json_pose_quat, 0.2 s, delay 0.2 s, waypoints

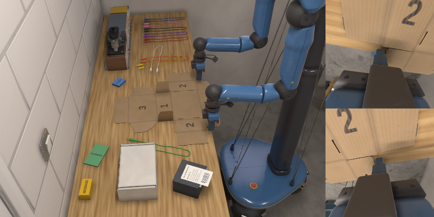R 388 -205 877, 0 0 -100, 0 -100 0, 0. L 389 203 878, 0 0 -100, -1 -100 0, 0. Base. Camera 650 1352 2056, -2 -75 -67, -100 7 -5
{"right": {"position": [0.388, -0.205, 0.877], "rotation": [0.001, -1.000, 0.001, 0.000], "gripper": 0.000}, "left": {"position": [0.389, 0.203, 0.878], "rotation": [0.001, 1.000, -0.004, -0.001], "gripper": 0.000}, "base": [0.000, 0.000, 0.000]}

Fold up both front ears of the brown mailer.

{"right": {"position": [0.388, -0.203, 0.872]}, "left": {"position": [0.389, 0.200, 0.873]}}
